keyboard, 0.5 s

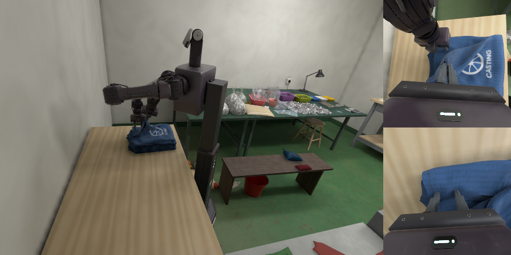R -357 774 1379, 1 100 -3, 98 0 22, 37. L -272 632 1298, -31 84 44, 95 23 23, 3. Base. Camera 852, 4 46 89, 100 -9 0

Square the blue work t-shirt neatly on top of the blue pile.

R> f3 x4 L> z2
